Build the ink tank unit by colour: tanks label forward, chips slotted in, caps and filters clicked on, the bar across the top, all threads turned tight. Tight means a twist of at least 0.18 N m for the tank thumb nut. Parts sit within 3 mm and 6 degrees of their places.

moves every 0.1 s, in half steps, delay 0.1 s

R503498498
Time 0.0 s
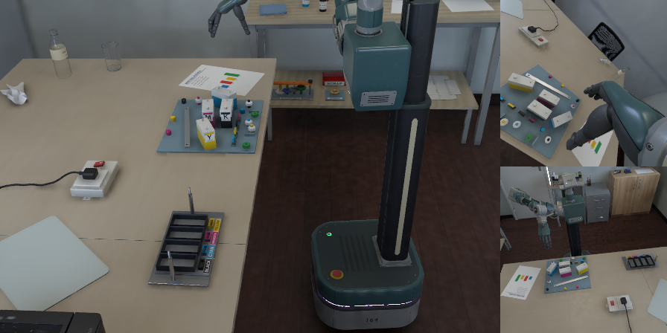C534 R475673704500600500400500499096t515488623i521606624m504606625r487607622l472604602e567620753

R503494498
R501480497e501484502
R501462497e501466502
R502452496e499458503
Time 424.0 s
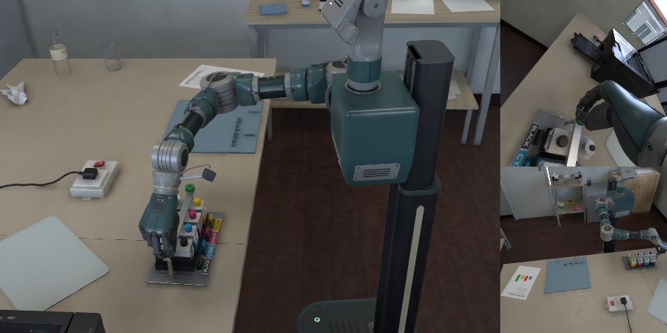C534 R442723494500600499472499404000t521544622i523556625m506557624r490541562l478540556e472674596

Rm500499500
Rt495495501i500500499m500501500r500500501l501499501
Rt494487502i501507500m500507501r500500502l500500501
Rt494480503i501514501m500513502r500499503l500500502
Rt494480503i500514501m500512501r500499503l500500502
Rt494481502i500509500r500500502
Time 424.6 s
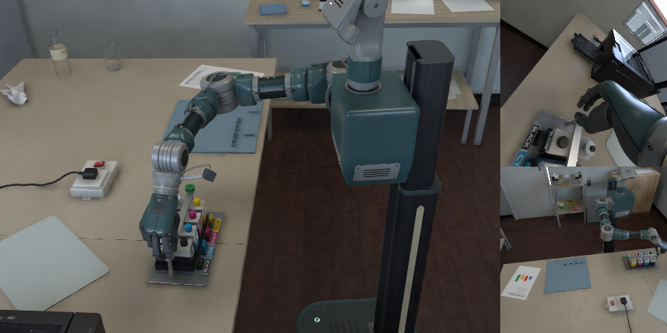C534 R442723493500600499472499404016t520535623i524566626m506566625r490540564l478540558e472674596

Rt494484501
Rt496491500l500499501
Rt500501500
R503486498503498501500t502505500
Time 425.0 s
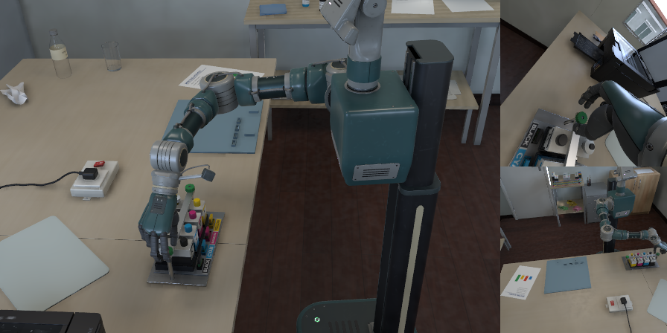C534 R441724494500600499472499404039t513516625i524571625m506571625r490540566l478539559e472674596

R502474499503494501500t502505500
R499474498501472502500
R500490500501444502500
R501498502501424502500
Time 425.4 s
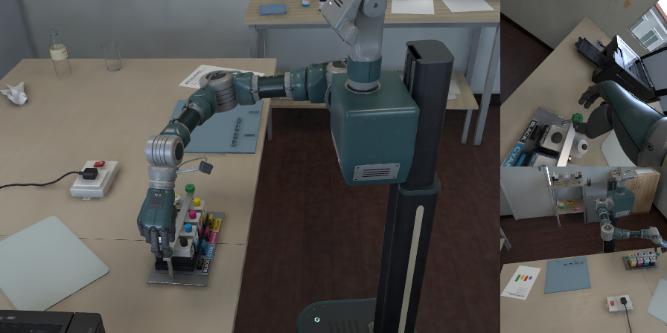C534 R441719494499600500486500401034t515522625i524571625m506571625r490540566l478539560e472673595

R501500502501418502500
R501500502501420502500
R501500502500424500500
R501500502500438500500
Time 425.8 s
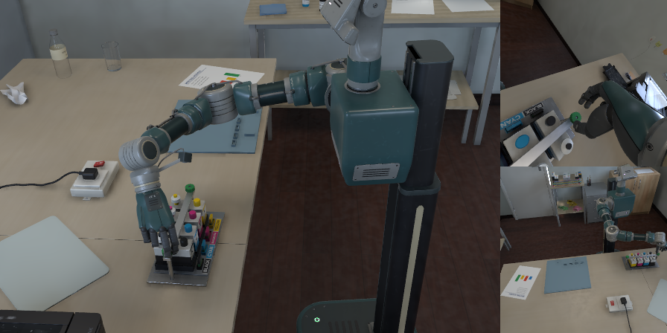C534 R441720495499600500548501412034t515522625i524571625m506571625r490540566l478539560e471677582

R502500499499456503500e498488453
R502498499501474502500
R501498502
R503500501500498500500
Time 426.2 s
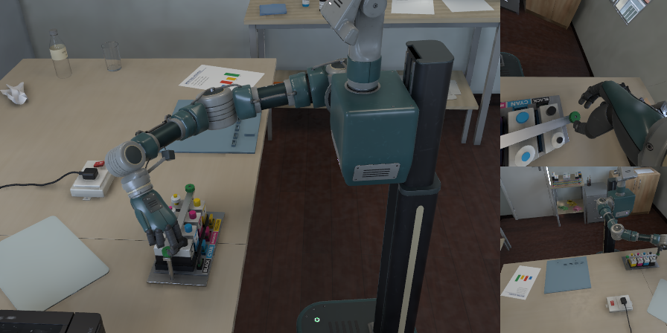C534 R441719495499600500566500425034t515522625i524571625m506571625r490540566l478539560e471676576

hold
hold
R499504503
R496512505
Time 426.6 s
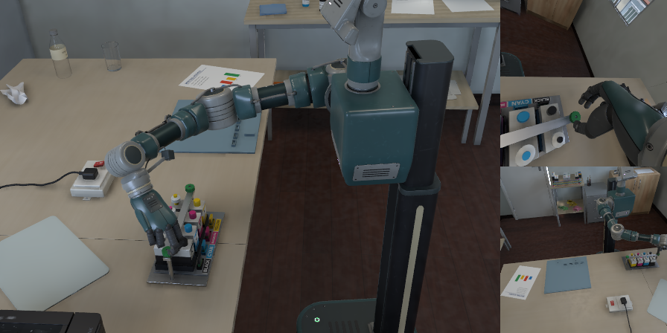C534 R441720495499600500566500425034t515522625i524571625m506571625r490540566l478539560e471676576

R496516505
R501518502t500501500m500499500
R503514501t500505500i500496500m500495500
R502512499
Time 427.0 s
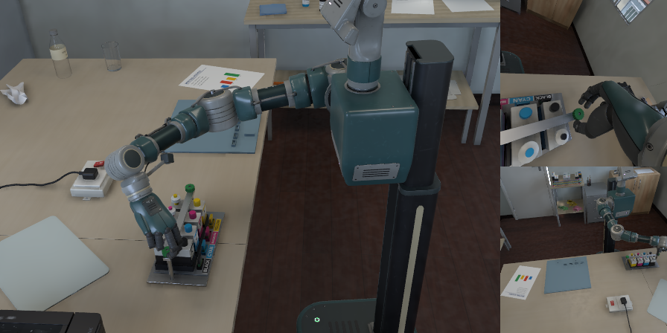C534 R440723496499600500566500425032t515523625i524571625m506569625r490540566l478539560e471678576

R502506499t500505500i500496500m500495500
Rt500505500i500496500m500495500
Rt500505500i500496500m500495500
Rt500499500i500496500m500495500
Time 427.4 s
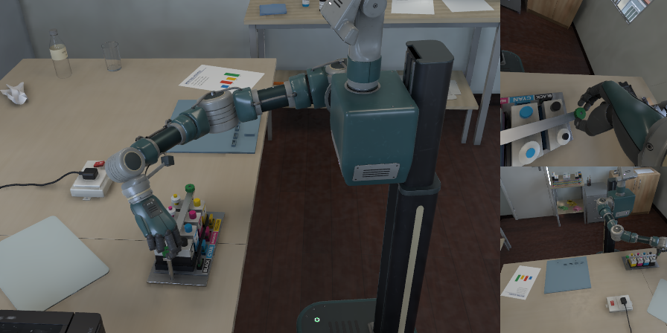C534 R440724496499600500566500425021t515528625i524565625m506563625r490540566l478539560e471678576

Rt500499500i500495500m501500500
Ri500495500
R502500499500506500500i500495500
R502500499500516500500t501509498i499498499m500495498
R503500501500528500500t501517496i499495498m499492497r500500497l501501498
